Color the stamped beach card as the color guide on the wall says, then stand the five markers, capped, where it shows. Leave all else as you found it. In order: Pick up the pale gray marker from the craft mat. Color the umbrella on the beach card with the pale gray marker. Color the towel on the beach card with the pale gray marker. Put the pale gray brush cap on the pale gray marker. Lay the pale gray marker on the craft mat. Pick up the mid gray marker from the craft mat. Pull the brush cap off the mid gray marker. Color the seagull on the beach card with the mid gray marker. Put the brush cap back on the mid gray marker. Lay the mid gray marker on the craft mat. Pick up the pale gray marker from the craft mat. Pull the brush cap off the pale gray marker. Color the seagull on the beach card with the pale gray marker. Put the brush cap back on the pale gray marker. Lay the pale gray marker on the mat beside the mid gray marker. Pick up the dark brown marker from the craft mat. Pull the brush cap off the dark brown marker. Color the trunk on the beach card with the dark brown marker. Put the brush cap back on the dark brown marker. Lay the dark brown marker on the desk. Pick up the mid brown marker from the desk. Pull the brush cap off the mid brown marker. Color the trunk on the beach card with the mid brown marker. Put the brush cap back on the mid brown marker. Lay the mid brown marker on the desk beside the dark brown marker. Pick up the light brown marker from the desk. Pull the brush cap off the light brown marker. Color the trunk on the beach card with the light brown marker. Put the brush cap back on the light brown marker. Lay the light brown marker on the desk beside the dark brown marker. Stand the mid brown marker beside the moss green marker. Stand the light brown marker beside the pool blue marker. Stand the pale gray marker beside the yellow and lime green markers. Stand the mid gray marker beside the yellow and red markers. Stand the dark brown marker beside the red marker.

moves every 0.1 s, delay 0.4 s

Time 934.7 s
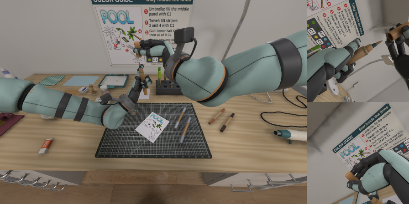C544 R490523326405503532532490594007t513528605i520548605m505547605e585496265 L503547326590457495498507400000t555420566i519461548m504462545e411525281 E500523

R497510510493516521500 L499509508479501483500
R497511511492518523500 L499507507477502481500e503519504
R497513510491518523500 L499506506476502481500m500497499
R498513510491517524500 L500506505476502481500
R498513510490515525500 L501507504476502480500
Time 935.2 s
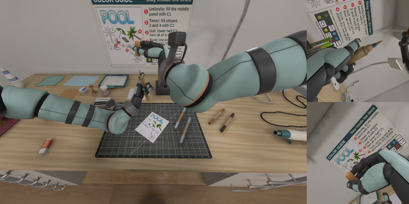C544 R490524330411489545545503589007t513528605i520548605m505547605e580499271 L503555328584446502497491400000t555420566i519461548m504462545e412534284 E500523

R499514509489513526500e477521513 L502507503476501480500i501496498m500495498
R500513508489512526500e480518510 L502507502476501481500
R501513507488511526500e485516508 L502506501476502481500
R502513506488511526500e488516507 L503506500476502480500
R502514506487510526500e492515506 L503507499476502480500
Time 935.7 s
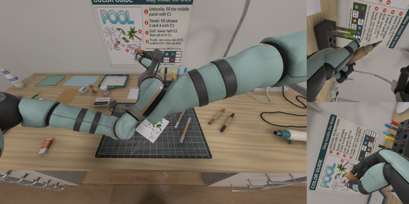C544 R489531337441466574560543568007t513528605i520548605m505547605e565511282 L502559333560426530482451415000t555420566i519461548m504462545e412544285 E500523

R504514505486508526500 L503506498476502481500
R505514504485507526500 L504505497475501481500
R506514503484507525500 L505506496475501481500e500505500
R506514503484507525500 L504506496476502480500e499503500
R506514503484506525500 L504506495476502480500e498504499
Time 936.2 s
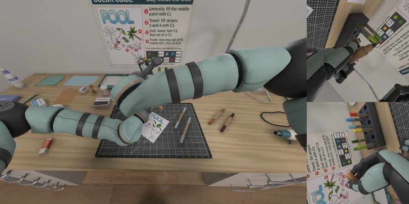C544 R491539342474464590544578544007t513528605i520548605m505547605e558519286 L502563335536429560459430442000t555420566i520461548m504462544e412551285 E500523

R508514502483505525500 L504507495476501481500e498506498
R510514500482505524500 L505506494477501481500e497506498
R511515499481505524500 L506506492477502480500e496506498
R511515500481505524500 L505507491476502480500
R512515500481505522500 L505507491476501481500
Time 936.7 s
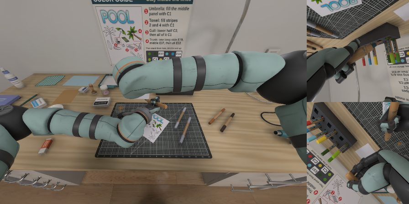C544 R494548345501487599502599513007t513528605i520548605m505547605e561524288 L503568335515456588430432478000t555420566i520461548m504462544e411554285 E500523

R513516498480505522500 L505508490476501481500
R514516497478505521500 L506508489477502480500
R515517497477505520500 L505508490479502481500
R515517497478506520500 L504508492482501485500
R515517496478506519500 L503509493486501489500
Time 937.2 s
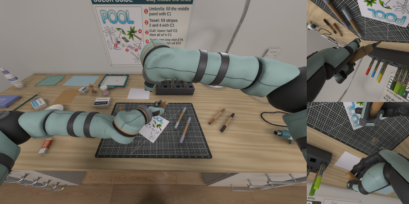C544 R500560346509529595453586478007t513528605i520548605m505547605e573531288 L506575331508501600407463508000t555420566i520461548m504462544e409557283 E500523

R516518495477506518500 L502514495492501493500
R517519495476507518500 L501519497497500497500
R517520495475508516500 L500517499
R517520494474508514500 L500512499
R517519493475508513500 L500505499
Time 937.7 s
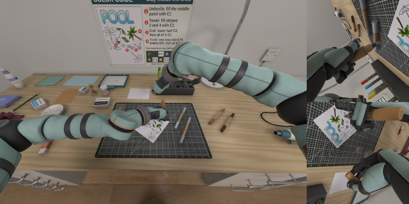C544 R508572343499568573422546457007t513528605i520548605m505547605e585541286 L509581326516534592402499518000t555420566i520461548m504462544e406564281 E500523

R516518493476508513500
R514515494480507511500
R511512495484505508500
R507508497489503505500
R504505498494502503500
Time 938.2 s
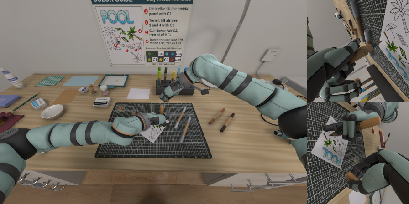C544 R516583340484591539409503458007t513528605i520548605m505547605e593552282 L509589325517537591402502518000t555420566i520461548m504462544e406571279 E500523

hold
R500499498 L500499498
R500498498500500500500
hold
hold
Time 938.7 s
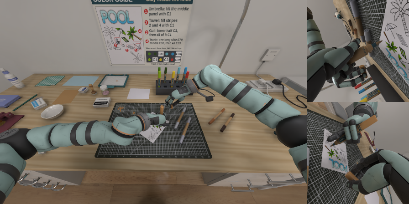C544 R522590337471595512407476471007t513528605i520548605m505547605e595559280 L509589326517537591402502518000t555420566i520461548m504462544e406571279 E500523

L501501499
L501503500
L501503500
L501502499
L501501498
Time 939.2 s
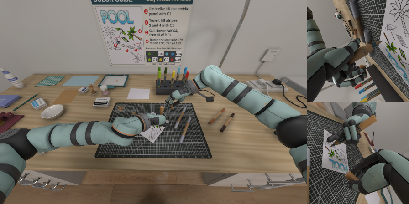C544 R522591337471595511407475472007t513528605i520548605m505547605e595559280 L509590325517536591402502518000t555420566i520461548m504462544e406571279 E500523

L500501498
L500500498
L500499497
L501499496
L501499497
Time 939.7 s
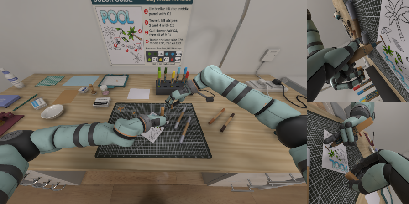C544 R522591337471595511407475472007t513528605i520548605m505547605e595559280 L510592325517536592402502518000t555420566i520461548m504462544e407573279 E500523

L501499497
L501499497
L501499497
L500499497
hold
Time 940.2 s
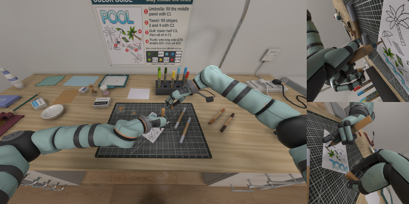C544 R522591337471595511407475472007t513528605i520548605m505547605e595559280 L510592325517537591402502518000t555420566i520461548m504462544e407573279 E500523

L499499498
hold
L499499499
L499499500
L499499501
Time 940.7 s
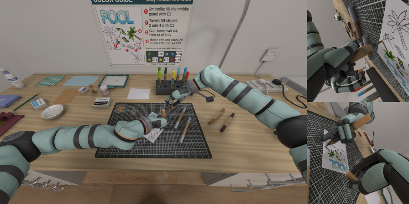C544 R522591337471595511407475472007t513528605i520548605m505547605e595559281 L510592324517537591402502518000t555420566i520461548m504462544e407574278 E500523

L499499502
L498499503
L498499503i500496498
L499499502
L499499502
L498499502
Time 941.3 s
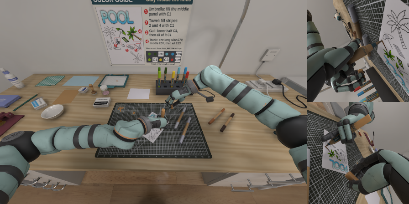C544 R522591337471595511407475472007t513528605i520548605m505547605e595559281 L510592324517537591402502518000t555420566i520461548m504462544e407574278 E500523

L498499502e499496501
L499499502
L499499502
L499498502
L499498502
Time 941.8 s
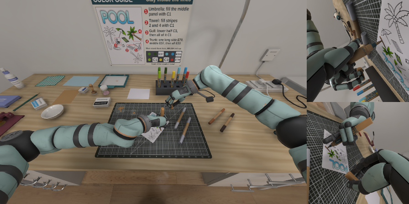C544 R522591337471595511407475472007t513528605i520548605m505547605e595559281 L509592325517537591402502518000t555420566i520461548m504462544e406573278 E500523

L499499502
L499499502
L499499502
L499499502
L499499501
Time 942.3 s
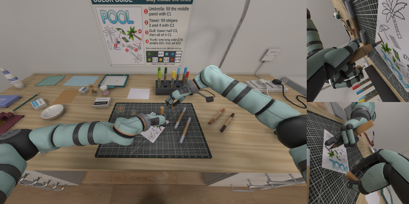C544 R522591337471595511407475472007t513528605i520548605m505547605e595559280 L509592327517537591402502518000t555420566i519461547m504462544e406571279 E500523

L499499501
hold
L500499500
hold
hold
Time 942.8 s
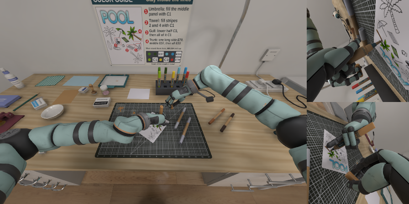C544 R522591337471595511407475472007t513528605i520548605m505547605e595559281 L508592328517537591402502518000t555420566i519461547m504462544e406571279 E500523

hold
L501499498
L501499497
L501499497
L501499496
L501499496
L501499496
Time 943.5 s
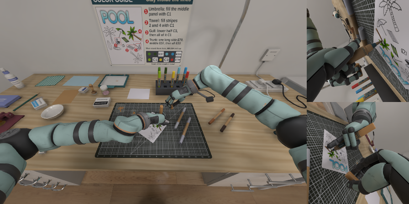C544 R522591337471595511407475472007t513528605i520548605m505547605e595559281 L509592328517537591402502518000t555420566i519461547m504462544e406571279 E500523

L501499496
hold
L501499497
L501499496
L501499496
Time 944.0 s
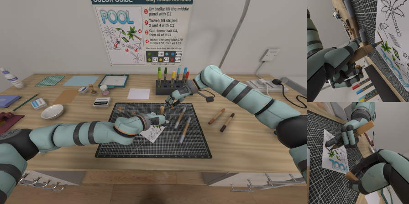C544 R522591337471595511407475472007t513528605i520548605m505547605e595559280 L509592327517537591402502518000t555420566i519461547m504462544e406571279 E500523

L501499496
L501499496
L501499496
L501499497
L502499497
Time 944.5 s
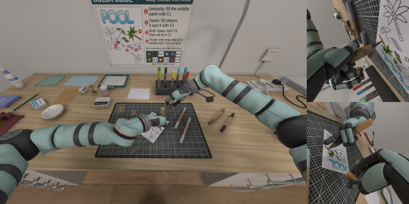C544 R522591337471595511407475472007t513528605i520548605m505547605e595559280 L509592326517537591402502518000t555420566i519461547m504462544e407572279 E500523

L502499497
L501499497
L500499497
L500499497
hold
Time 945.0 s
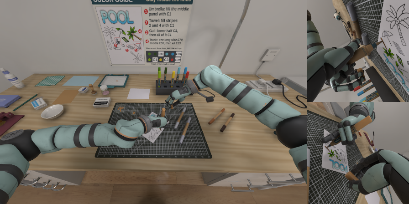C544 R522591337471595511407475472007t513528605i520548605m505547605e595559280 L510592325517537591402502518000t555420566i519461547m504462544e407573279 E500523

L499499498
hold
L499498499
L499496499
L499494499
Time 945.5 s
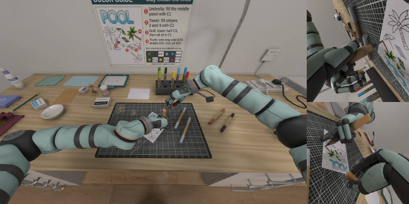C544 R522591337471595511407475472007t513528605i520548605m505547605e595559280 L511592324517537591402502518000t555420566i519461547m504462544e407573279 E500523

L500493499
L500493499
L500495499
L500497499
hold
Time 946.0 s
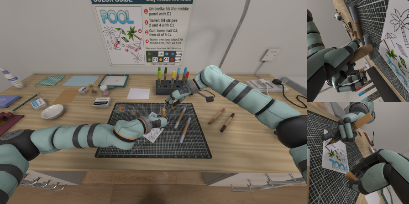C544 R522591337471595511407475472007t513528605i520548605m505547605e595559280 L510591323517537591402502518000t555420566i519461547m504462544e407572279 E500523

hold
L501500499
L501503499
L501503500
L501502500
L500501499
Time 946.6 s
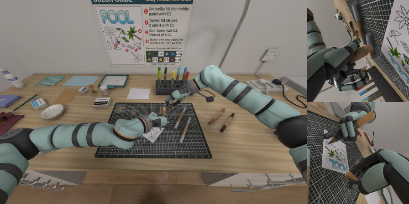C544 R522591337471595511407475472007t513528605i520548605m505547605e595559280 L510590323517536591402502518000t555420566i519461547m504462544e407571279 E500523

L500501499
hold
hold
L500498500
L499498501
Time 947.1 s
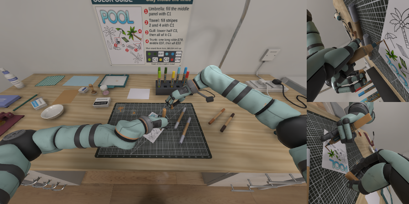C544 R522591337471595511407475472007t513528605i520548605m505547605e595559280 L511592324517536592402502518000t555420566i519461547m504462544e408573279 E500523

L499499501
L499499501
L498498501
L498498501
L498499501
L499499501
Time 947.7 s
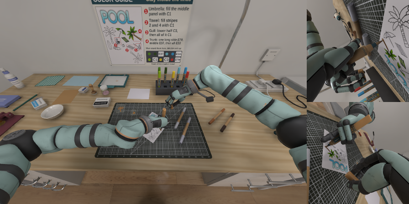C544 R522591337471595511407475472007t513528605i520548605m505547605e595559280 L511592324517537591402502518000t555420566i519461547m504462544e408573279 E500523

L499498501
Rt502514495m499494497 L499498501
L499498502
L498498502
L498499501
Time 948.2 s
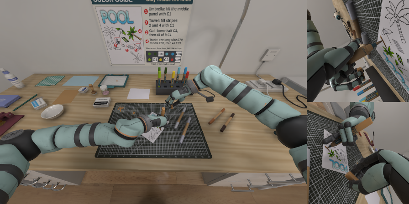C544 R522591337471595511407475472007t513528605i520548605m505547605e595559280 L510592326517537591402502518000t555420566i519461547m504462544e407573279 E500523

L499499501
L499498501
L499498502
hold
L499499501
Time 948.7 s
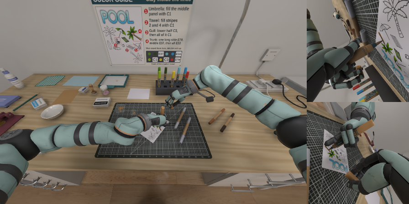C544 R522591337471595511407475472007t513528604i521548606m505548605e595559280 L509592327517536591402502518000t555420566i519461547m504462544e407572279 E500523

L499498501
L499498501
hold
L500498499
L500496499
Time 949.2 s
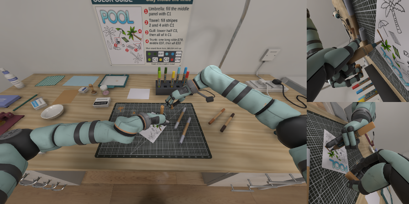C544 R522591337471595511407475472007t513528604i521548606m505548605e595559280 L509592328517537591402502518000t555420566i519461547m504462544e407571279 E500523

L500494499
L500493499
L500493498
hold
L500497499
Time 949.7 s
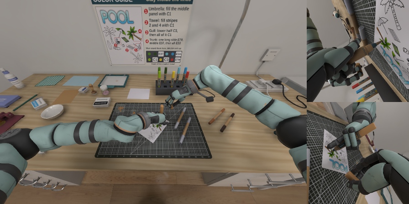C544 R522591337471595511407475472007t513528604i521548606m505548605e595559280 L509591329517536591402502518000t555420566i519461547m504462544e407571279 E500523

hold
hold
R499495500499501500500 L500494499
R498491501497501501500 L500487500
R497485502494502502500e489500506 L502477502504500503500
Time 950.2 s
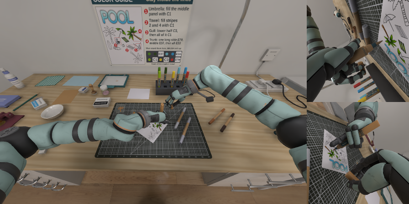C544 R522591337471595511407475472007t513528604i521548606m505548605e595559280 L509589329517536591402502518000t555420566i519461547m504462544e406569279 E500523

R497479504492504502500e486500507 L506470504509500507500
R496472507490506503500e482498509 L510465508515500512500
R495467508487507504500e478497510 L513463511520501516500
R494466508486507504500e476496510 L514464511523501519500
R494467508486508504500e477495509 L512466511524500519500
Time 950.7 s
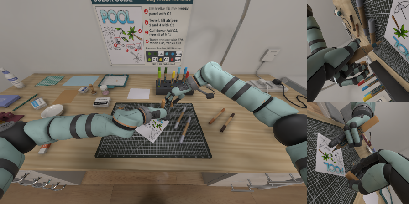C544 R521586338469595505407471476007t513528604i521548606m505548605e593559281 L510582330516533593402498518000t555420566i519461547m504462544e407565281 E500523

R494468506487510505500e482497507 L510469509524501519500
R493469504488510505500e485498505 L507471507524501519500
R493471503487510506500e486498504 L505475505524500519500
R493472503488511506500e488500503 L503479504524500519500
R493474502489511506500t500514495e492501502 L502481503524501519500
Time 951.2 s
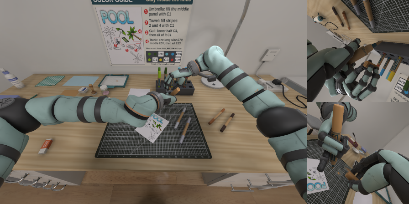C544 R518569343462591486408461498007t513528604i521548606m505548605e583556286 L516563336512497599409460510000t555420566i519461547m504462544e417549287 E500523

R493476500489511506500e498501501 L500483502524501520500
R493477499489512506500 L498486500524500520500
R494477498489512507500 L496488499524500519500e502491499
R494478497490512507500 L495490498524500519500e499490498
R493480497490512507500 L493492497524501519500e498493498
